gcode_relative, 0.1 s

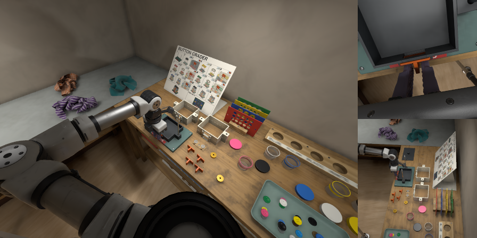R 629 188 37, 0 1 -100, -55 -83 -1, 15. Base. Head 10 47. Camera 248 13 593, 67 11 -73, 17 -99 0

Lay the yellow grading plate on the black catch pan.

G91 G1 X0.1 Y-0.1 Z6.3 A0.0 B0.0 C0.0 S20.0
